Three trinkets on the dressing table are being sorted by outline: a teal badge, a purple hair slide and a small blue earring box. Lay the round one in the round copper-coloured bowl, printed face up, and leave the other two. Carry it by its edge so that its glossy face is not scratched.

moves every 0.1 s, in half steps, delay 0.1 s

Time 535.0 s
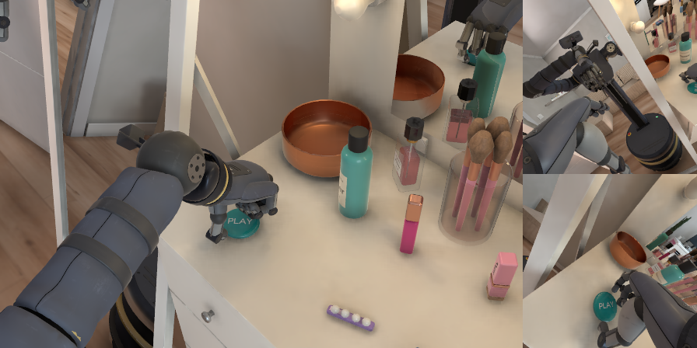C544 R485653386500600500566500575038t515510614i515583615m506544575r490540566l479539559e432607296 L422592426500600500425500434096t515512623i521394624m504394625r487393622l472396602e361542479

R500510500
R498510500
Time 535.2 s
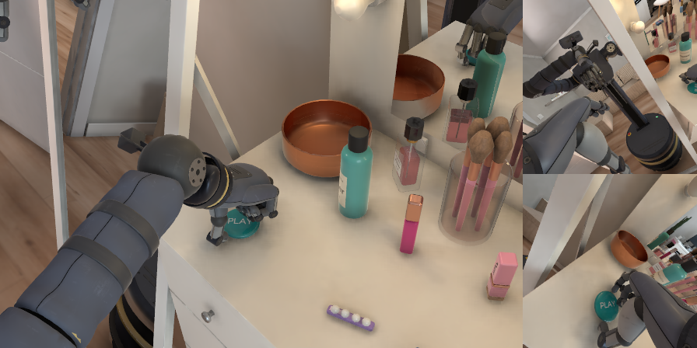C544 R485655386500600500566500575038t515510614i515583615m506544575r490540566l479539559e432607296 L422592426500600500425500434096t515512623i521394624m504394625r487393622l472396602e361542479

R498514500
R500500500t500500501
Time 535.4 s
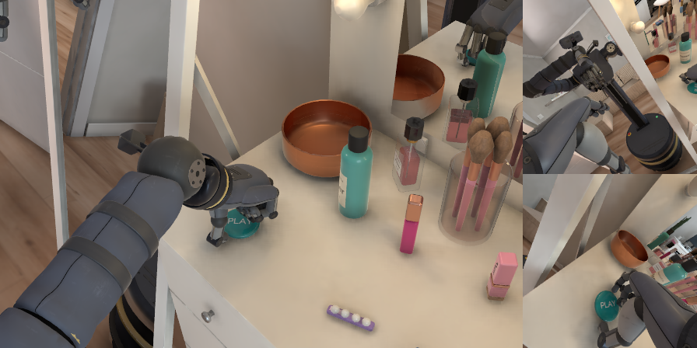C544 R485655386500600500566500575038t515510613i514584615m506544575r490540566l479539559e432607296 L422591426500600500425500434096t515512623i521394624m504394625r487393622l472396602e361542479

Ri501500500
hold
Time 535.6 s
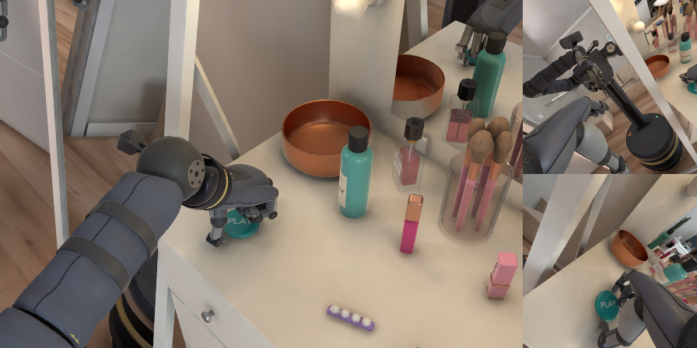C544 R484655385500600500566500575038t515510614i514584615m506544575r490540566l479539559e432607296 L422591426500600500425500434096t515512623i521394624m504394625r487393622l472396602e361542479

hold
hold
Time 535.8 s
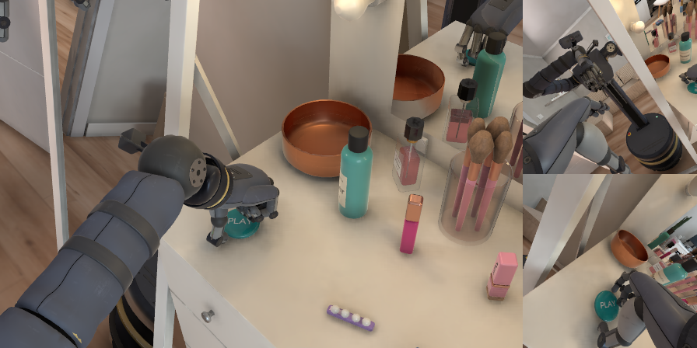C544 R485654386500600500566500575039t515510614i515584615m506544575r490540566l479539559e432607296 L422592426500600500425500434096t515512623i521394624m504394625r487393622l472396602e361542479

hold
R500504500t501506493i500495493
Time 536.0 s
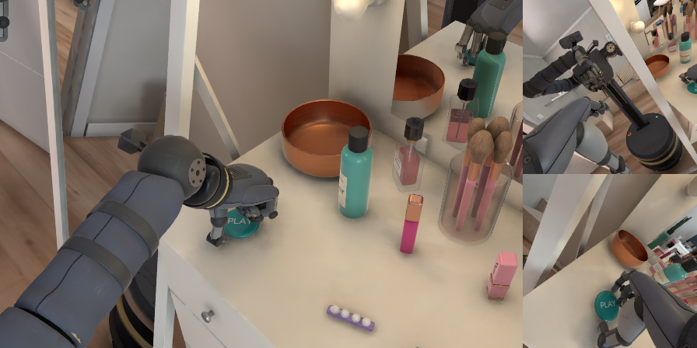C544 R485654386500600500566500575039t515510614i515584615m506544575r490540566l479539559e432607296 L422591426500600500425500434096t515512623i521394624m504394625r487393622l472396602e361542479

hold
R500504502i501495495
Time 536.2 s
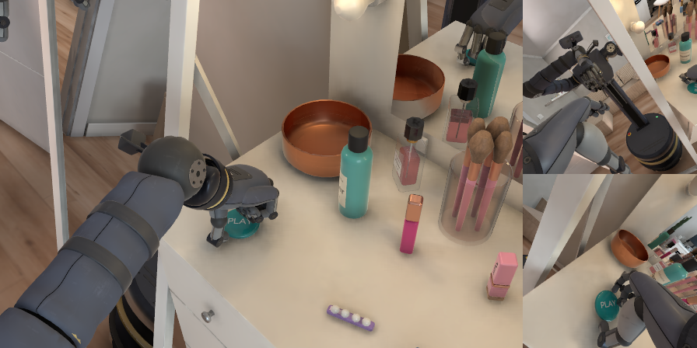C544 R485655385500600500566500575033t515514610i515580610m506544575r490540566l479539559e432607296 L422592426500600500425500434096t515512623i521394624m504394625r487393622l472396602e361542479

R500502502t500498501i501495498
R500502500t500502500i500498500m500500499
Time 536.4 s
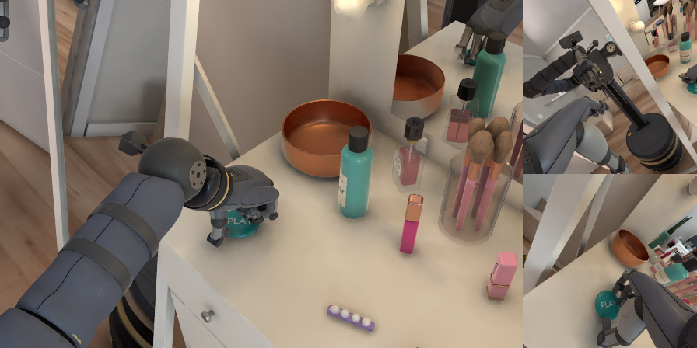C544 R485655386500600500566500575031t516515608i516578608m506544575r490540566l479539559e432607296 L422592426500600500425500434096t515512623i521394624m504394625r487393622l472396602e361542479

Rt500505499i500497500m500500497r500500497l500501498
R500498500l500500497
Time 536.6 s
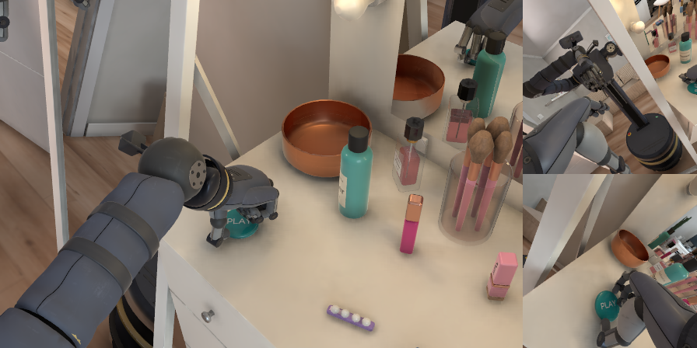C544 R485655386500600500566500575031t516515608i516578608m506544573r490540565l479539559e432607296 L422591426500600500425500434096t515512623i521394624m504394625r487393622l472396602e361542479

R500494500i501496499m500500497r500500497
R500486500t501506498i501495498m500500497r500500497l500500498
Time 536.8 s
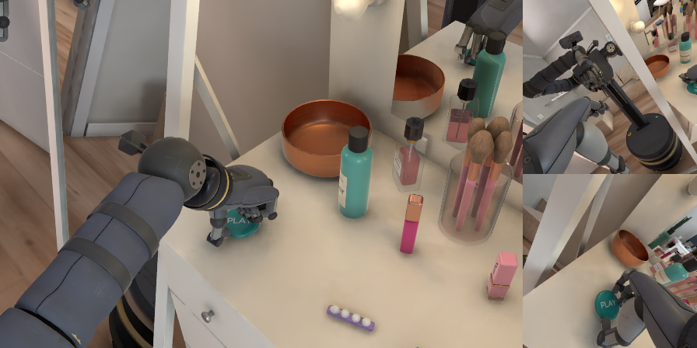C544 R485655386500600500566500575030t516516608i516578608m506544572r490540564l479539557e432607296 L422592426500600500425500434096t515512623i521394624m504394625r487393622l472396602e361542479

R500474500i501494498m500500497r500500497l500501498
R500462500t500507498m500500497r500500497l501501498
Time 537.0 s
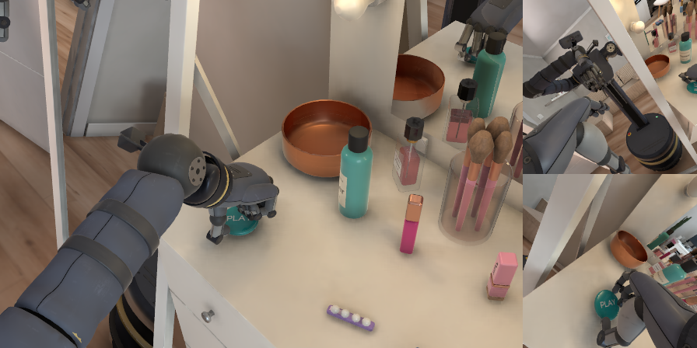C544 R485652386500600500566500575030t516516607i516579608m506544569r490540561l479540555e433606296 L422592426500600500425500434096t515512623i521394624m504394625r487393622l472396602e361542479

R500456500i501492498m500500497r500500497l501501498
R498458500
